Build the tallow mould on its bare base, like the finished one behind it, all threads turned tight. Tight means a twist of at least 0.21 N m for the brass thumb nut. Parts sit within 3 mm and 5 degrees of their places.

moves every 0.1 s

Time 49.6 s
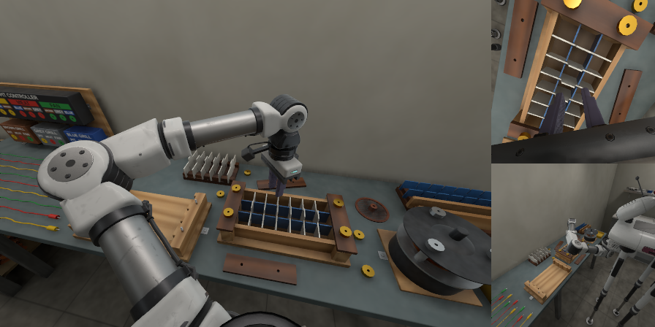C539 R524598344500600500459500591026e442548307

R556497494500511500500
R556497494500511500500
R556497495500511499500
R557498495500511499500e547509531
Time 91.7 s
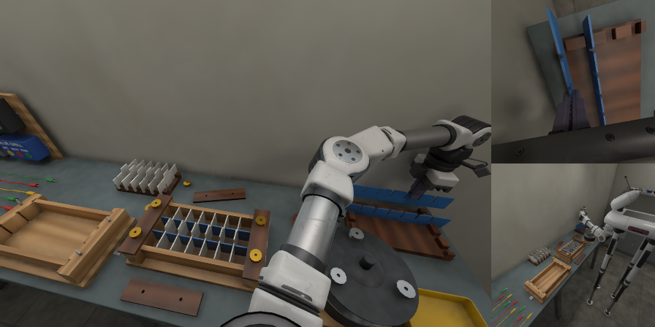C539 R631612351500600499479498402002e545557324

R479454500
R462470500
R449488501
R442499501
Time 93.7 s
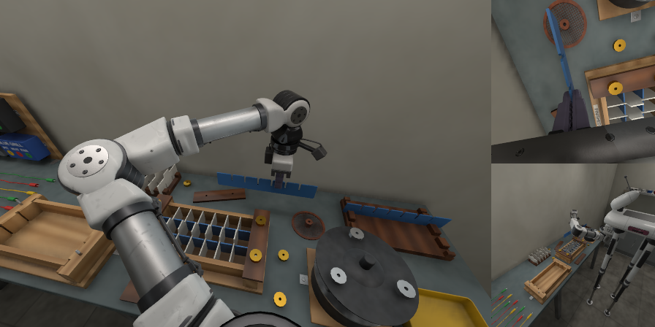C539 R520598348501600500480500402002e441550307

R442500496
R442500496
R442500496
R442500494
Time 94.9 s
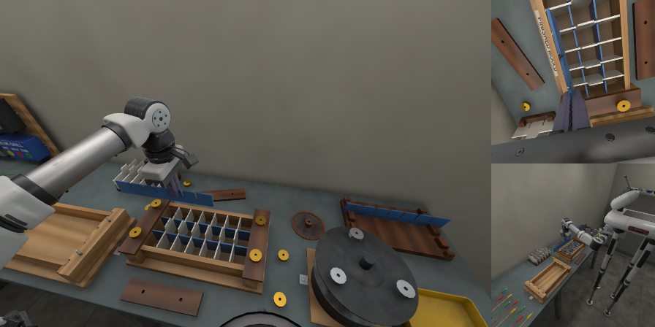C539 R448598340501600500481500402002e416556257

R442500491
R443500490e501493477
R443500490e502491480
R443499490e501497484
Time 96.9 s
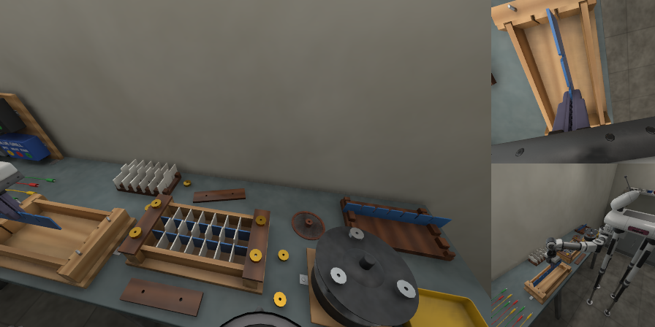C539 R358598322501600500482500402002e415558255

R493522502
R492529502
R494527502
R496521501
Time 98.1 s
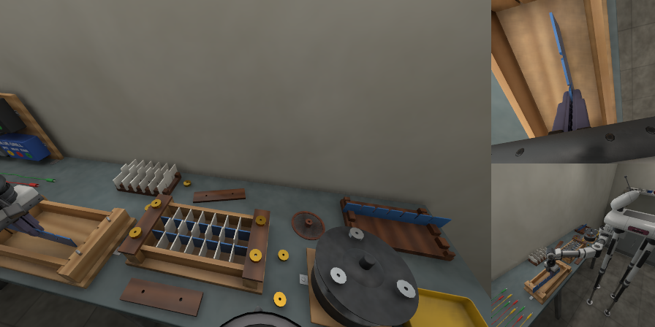C539 R355620323500600500482500402002e413569254

R501521499
R500520499
R500520499499500498500
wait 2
R501511500
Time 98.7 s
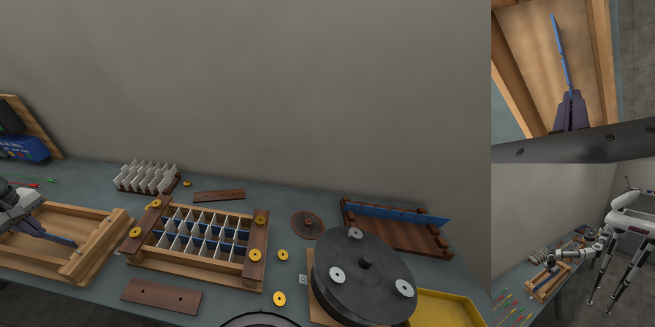C538 R355621323500600501482501402002e413570255

R501501500
R502490499499500497500
R503479499499500495500
R504472499499500493500
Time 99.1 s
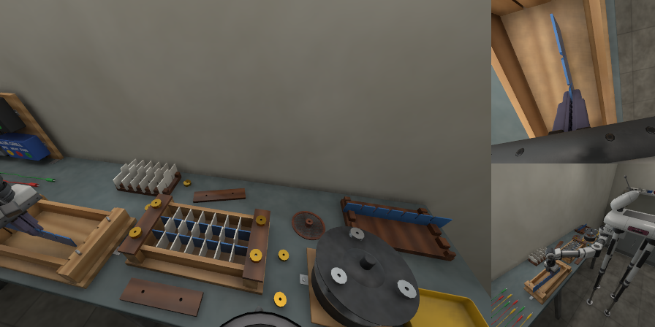C539 R356618322503600500482500402002e414567255

R507474499498500490500
R512478498498500489500
R518482497498500490500
R520488495498500494500
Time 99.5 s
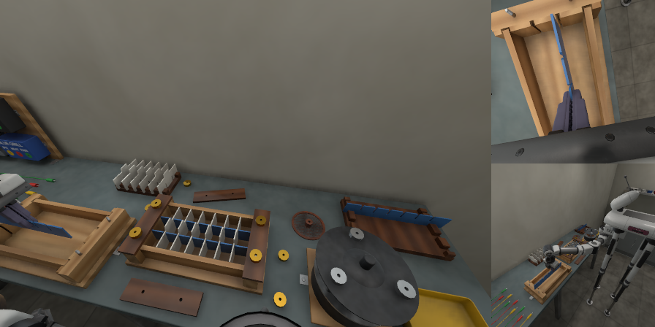C539 R361607321518598497482501402002e415564262

R518495496499500497500e499494485
R512500497e499493487
hold
hold
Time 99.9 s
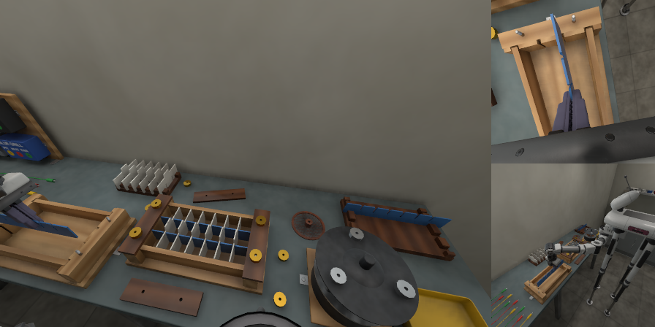C539 R366606320520598496482500402002e415562257

hold
hold
R500508500
R500516501
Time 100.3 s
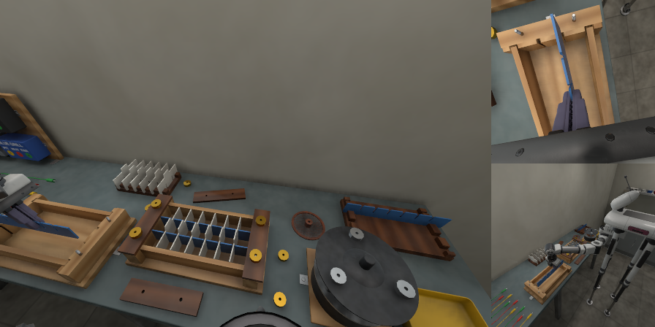C539 R366608320520598496482500402002e415562257

R500518500
R500513500
R500509500500500501500
R500508500
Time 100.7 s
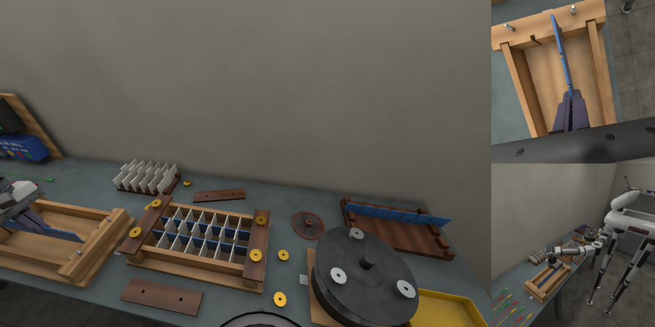C539 R366613320520598496482500402002e414565256

R500511500
R500515500
R500518500
R500519500
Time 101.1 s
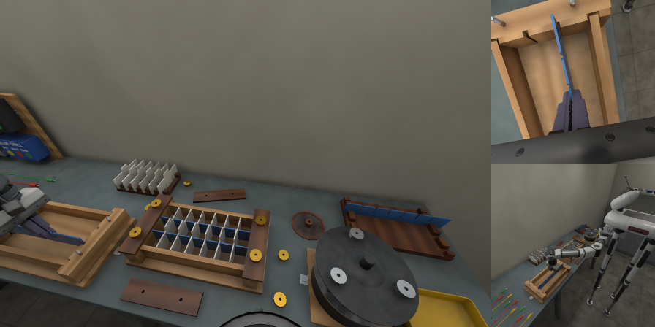C539 R366620320520598496482500402002e414568255

R500519500
R500518500
R500512500
hold
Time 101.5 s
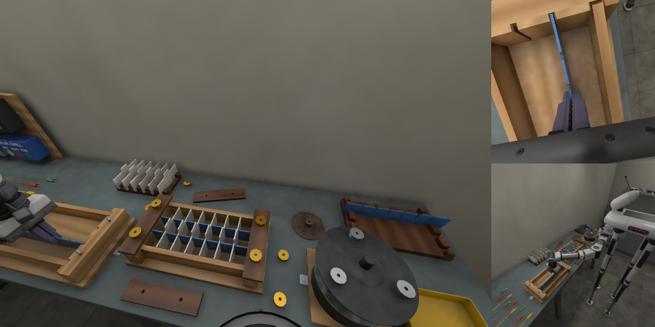C539 R366625320520598496482500402002e413571254

hold
R500501500500500500516
hold
hold
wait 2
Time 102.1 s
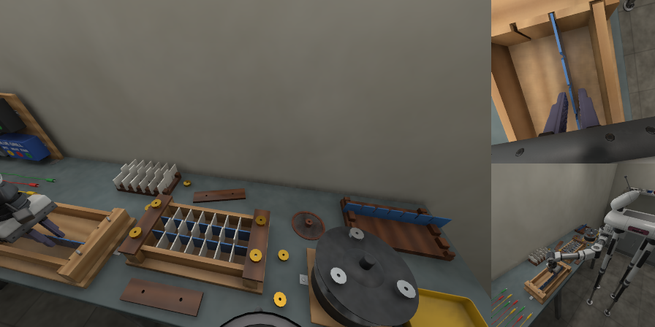C539 R366626320520598496482500402018e413571254

hold
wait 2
R498489501
R496477501
R495464501501501500500
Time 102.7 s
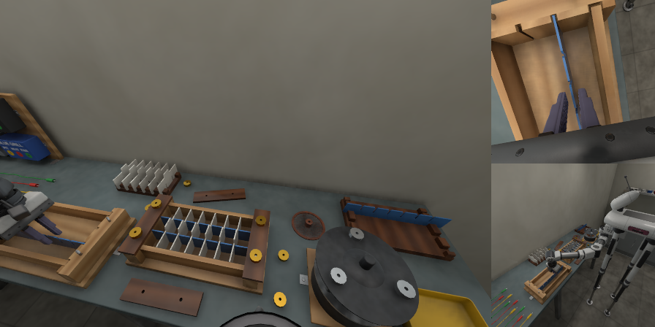C539 R365621321520598496482500402018e413569255

R499458502501502500500
R516463506501508502500
R534475510502513503500
R546487512503517503500
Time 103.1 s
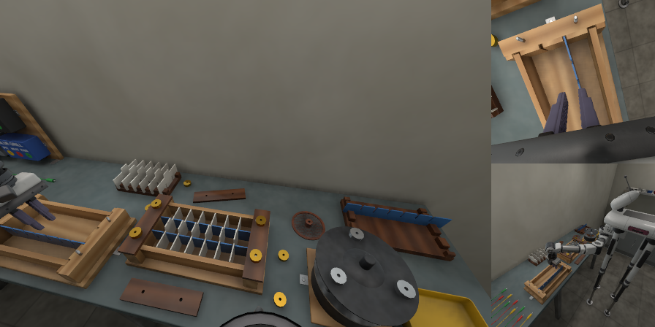C539 R371607323517599497471502404018e414561253

R550494513504519503500
R552499513504519504500
R553499512503519504500
R553499512502519503500
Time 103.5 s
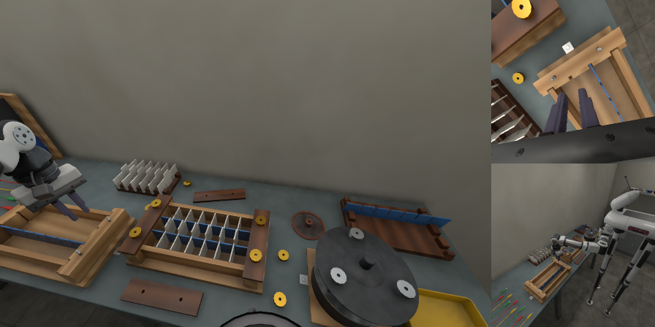C539 R392605328510600498447504415018e415559245

R552498513502520503500
R552499513502520503500
R552498513502519503500e500500505
R553498512502519503500e500499509
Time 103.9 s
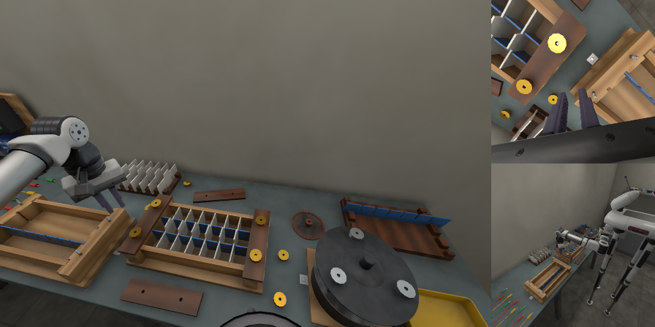C539 R411604333504600499427502431018e415558245

R553498511501519502500e500498512
R554498509500519501500e501496516
R554498509500520501500e501498518
R554498508500520500500
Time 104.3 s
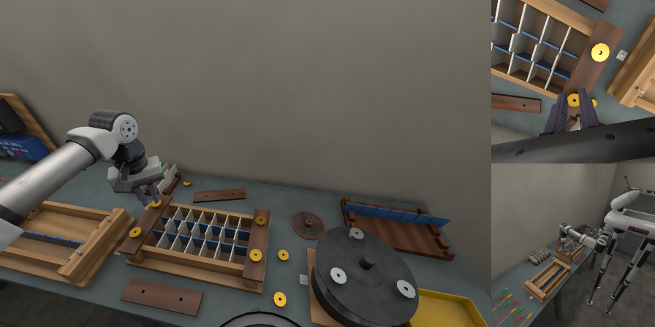C539 R436603338500600500410500457018e416557251

R554498508500520499500
R554498508500519499500
R555498507500519500500
R555498507500520500500
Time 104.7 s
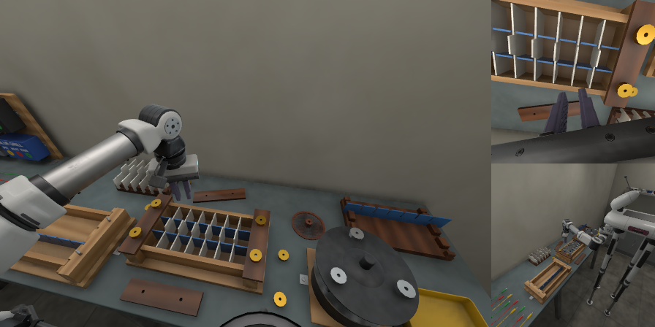C539 R455602340500600500402500481018e417555262

R555498507500520499500
R554498507500520499500
R554498507500519500500
R555498506500520500500
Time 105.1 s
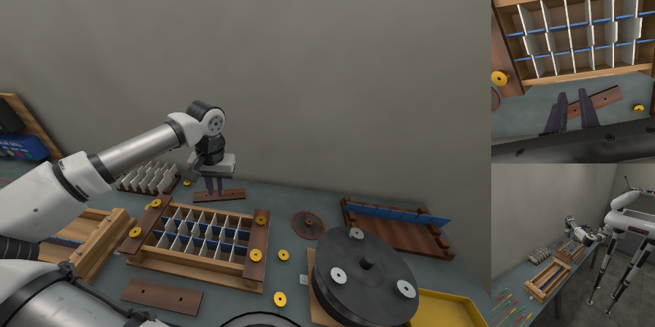C539 R481601344500600500401500513018e422553277

R555498504500520499500
R554498503500519499500
R554498503500519500500
R555498503500520500500
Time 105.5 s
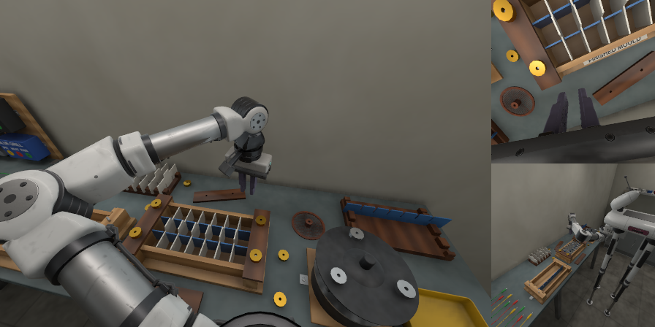C539 R504600345500600499409500540018e431551294

R555498502500520499500
R555498502500519499500
R555498502500519500500
R555497502500520500500
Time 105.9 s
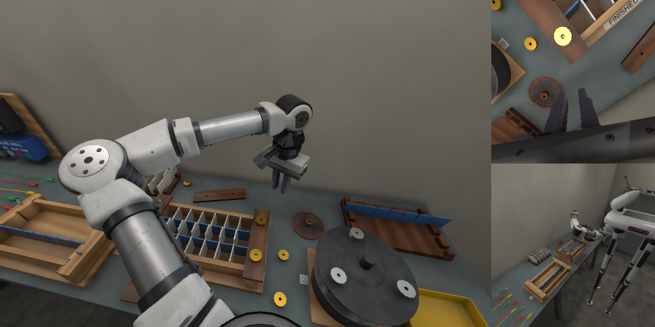C539 R527599346500600499424500565018e445550311

R555498501500520499500
R555498501501520499500
R555498500501519499500
R555498499500519500500
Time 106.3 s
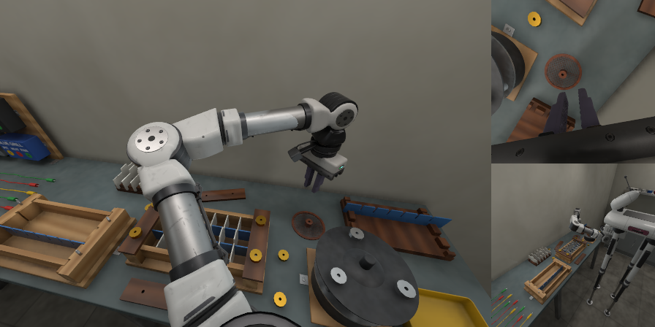C539 R547598347500600499443500582018e464549323

R555498498500520500500
R555498498500520499500
R555498497501520499500
R555498497501519500500
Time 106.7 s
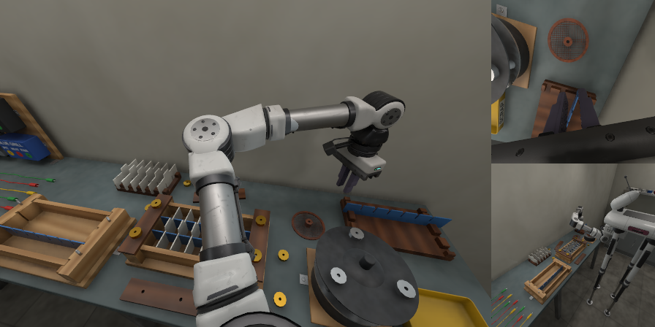C539 R573598346500600499471501596018e485550331

R555497496500519500500
R555498497500520500500
R555498497500520499500
R553498497500518499500
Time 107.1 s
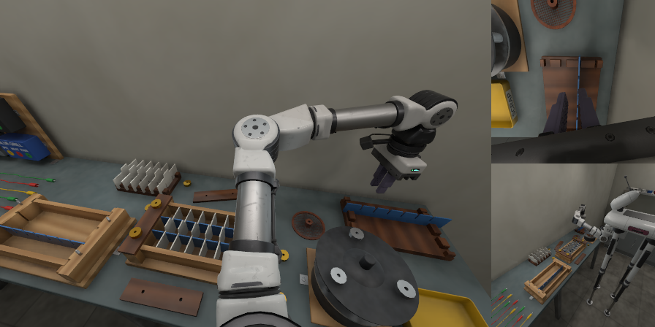C539 R596597344499600499500501600018e508551333

R548498497500517499500
R537499498501513499500
R526499498501509499500
R513499499501505500500
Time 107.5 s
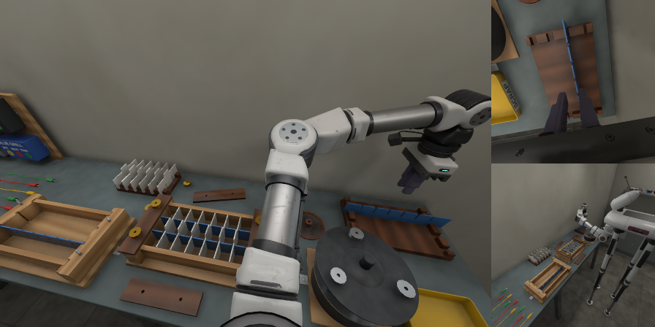C539 R612596343500600499519501598018e524552331

R505500500500502500500
R500500501
hold
hold
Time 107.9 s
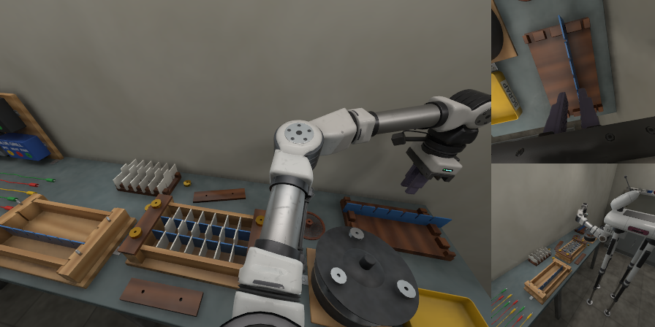C539 R613596343499600499521501598018e526552331

hold
R503510499
R507522499
R511534498
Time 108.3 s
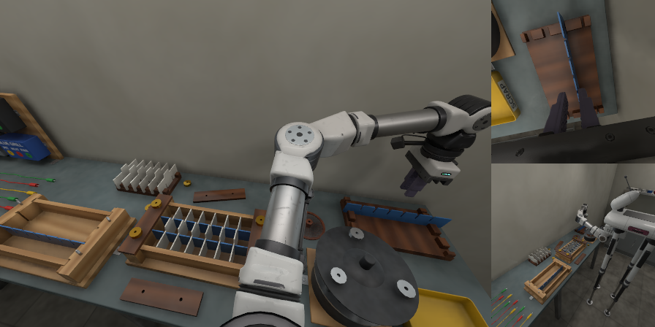C539 R614600343499600499521501598018e527554331

R512540497
R508539498
R504533499
R501526500
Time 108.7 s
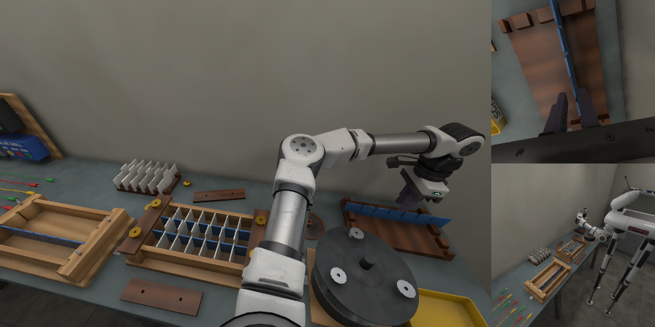C539 R618616342499600499521501598018e529562332

R500522499
R500519500
R500516501
R500509500
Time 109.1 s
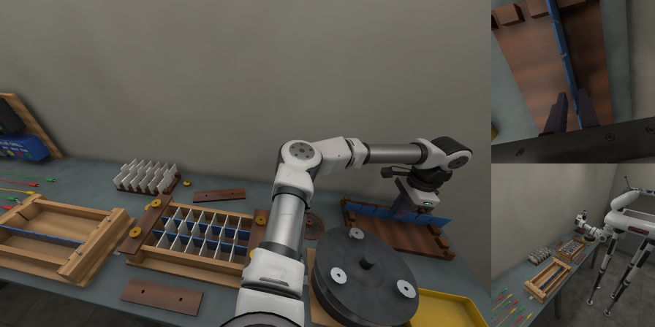C539 R618624342500600499521501598018e529566333

hold
R500500500
hold
R500501500500500500482
hold
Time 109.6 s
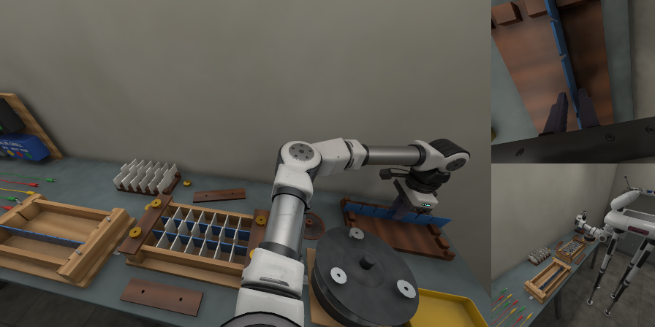C539 R618625342500600499521501598018e529566333

R500500500
hold
hold
hold
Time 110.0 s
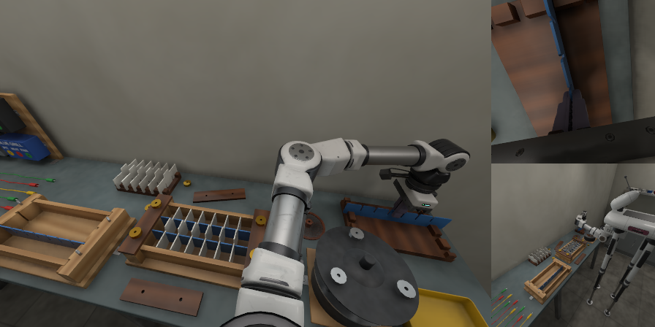C539 R618625342500600499521501598002e529566333

hold
hold
R500489500
R500478500
R500465500
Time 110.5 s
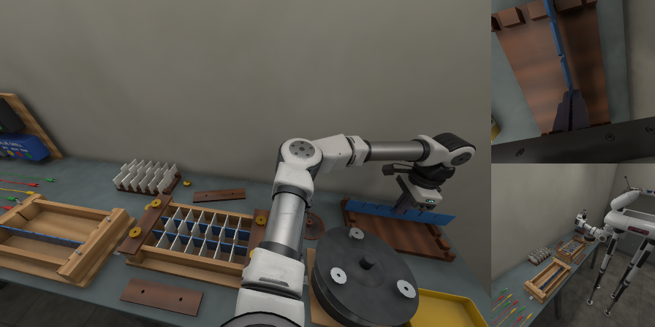C539 R618619342500600499521501598002e529564333

R499458500
R494453502
R486453504
R470467509
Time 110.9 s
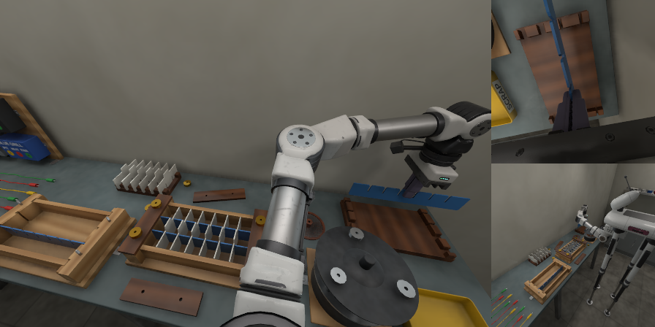C539 R615602343500600499521501598002e527555331

R456484513
R448496515e450501509
R446499515
R446500514
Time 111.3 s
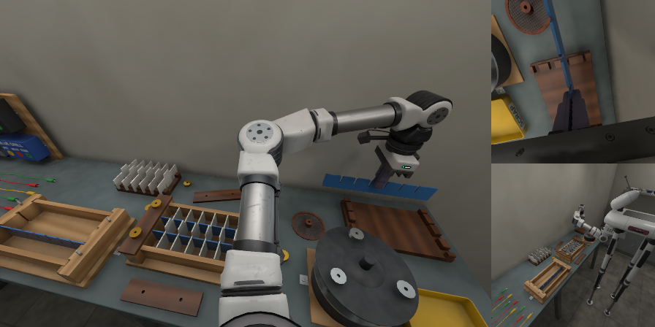C539 R592598349500600499521501598002e508554334

R446501512
R446500510
R445500509500499501500
R445499507
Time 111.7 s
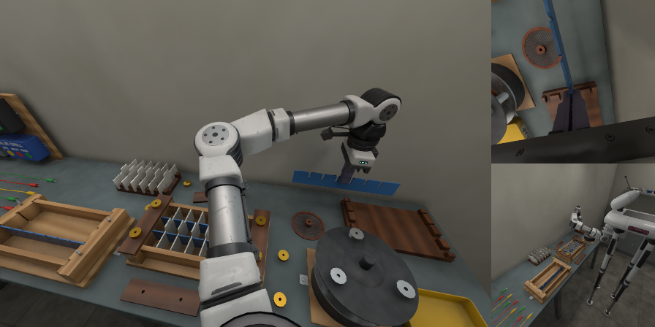C539 R573598353500600500520500598002e486554333

R445500505
R445500503
R445500501
R445500499
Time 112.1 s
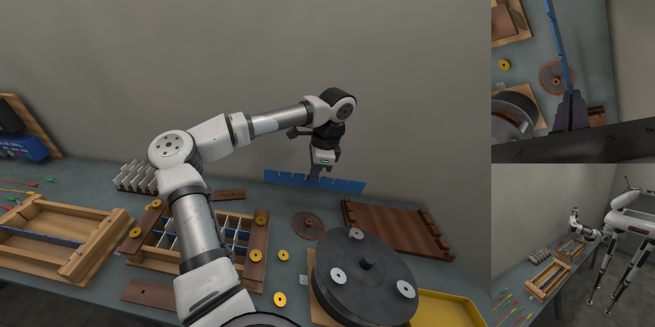C539 R550598354500600500520500598002e466556327

R445500497
R445500495e455494468
R445499493e456492464
R445499491499499500500e459498464
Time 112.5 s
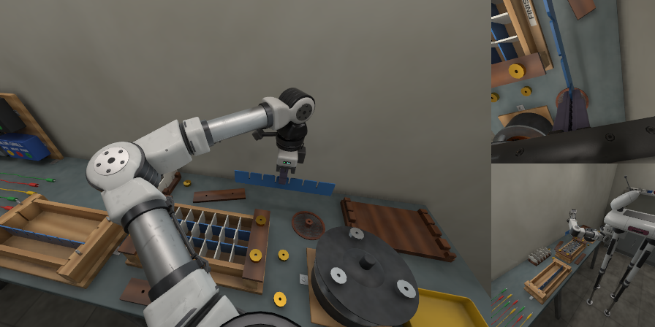C539 R527598353500600500520500598002e447555314

R446500490e461507465
R446500488e464506462
R447499486e467493454
R447499484e470492451
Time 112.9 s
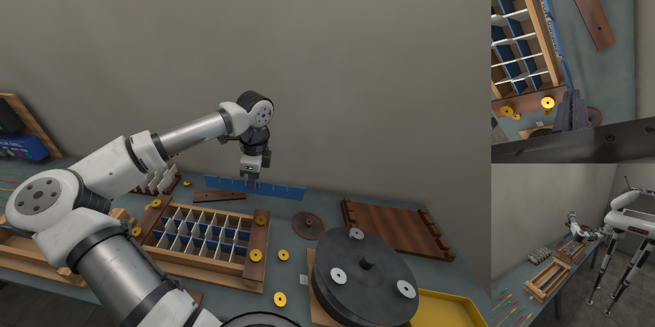C539 R501597347501600500519500598002e431556297

R448500483
R451500484
R456500485e482501459
R466500488e489490463
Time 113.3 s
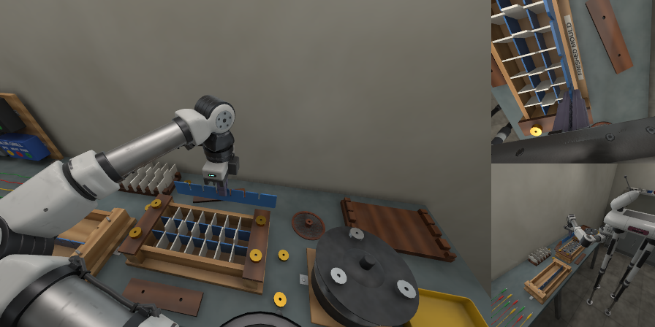C539 R482598340501600500519500598002e421557279

R476500491e494490473
R487500496
R495500499500499500500
hold
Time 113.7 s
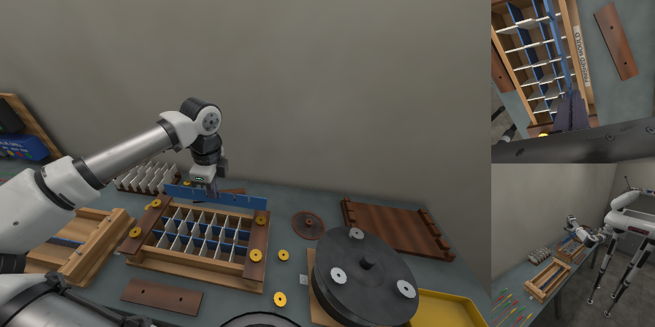C539 R477598338500600500518500598002e419554271

hold
hold
B499502500
B499505500
B498509500
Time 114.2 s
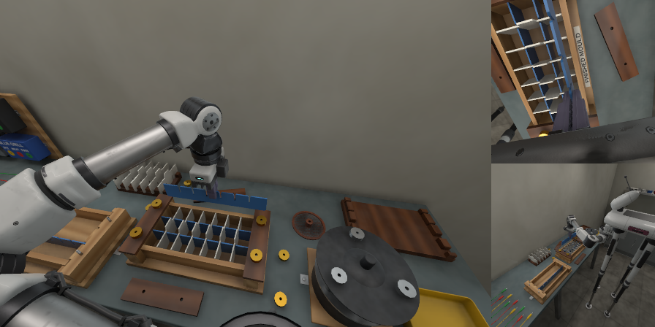C539 R477597338500600500518500598002e419554271

B497513500
B496517499
B496520499
B495523500
